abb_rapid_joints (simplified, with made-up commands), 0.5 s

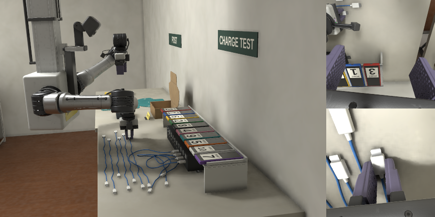R joints 93 13 -106 114 -93 68 -2, 379 40 16, -3 10 -99, 97 22 0, 16. L joints 122 51 -79 124 128 -106 81, 330 207 347, 0 0 -100, 0 100 0, 94. Torso joints 258. Base. Camera 685 -1866 613, -6 97 -23, 100 5 -3
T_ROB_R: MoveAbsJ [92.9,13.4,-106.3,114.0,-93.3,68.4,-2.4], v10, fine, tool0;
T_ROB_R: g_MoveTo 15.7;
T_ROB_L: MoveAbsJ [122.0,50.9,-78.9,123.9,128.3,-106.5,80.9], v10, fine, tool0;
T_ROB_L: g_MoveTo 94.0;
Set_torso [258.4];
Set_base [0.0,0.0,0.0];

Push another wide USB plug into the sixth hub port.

T_ROB_R: MoveAbsJ [97.7,18.9,-102.7,117.9,-88.8,71.4,5.2], v150, fine, tool0;
T_ROB_R: g_MoveTo 0.0;
